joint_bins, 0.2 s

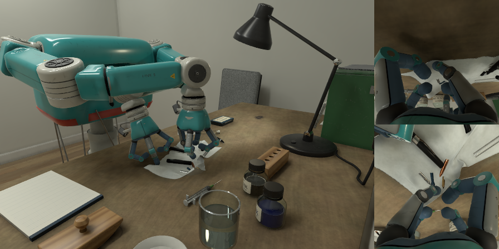R joints 84 20 -60 59 75 -95 27, 565 -58 47, 0 0 -100, 89 45 0, 6, tips 0 0 123, 19 0 91, 0 20 91, -19 0 91. L joints 89 1 -76 72 -123 92 -127, 466 -100 13, 38 10 -92, -76 60 -25, 5, tips 0 -1 124, 20 0 91, 0 -19 91, -19 0 91. Torso joints 311. Camera 930 -500 315, -63 72 -31, 75 66 -1

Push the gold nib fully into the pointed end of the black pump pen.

128 128 128 128 128 128 128 12 128 128 128 128 128 128 128 128 128 128 128 128 128 128 127 133 128 130 132 23 128 128 128 128 128 128 128 128 128 128 128 128 128
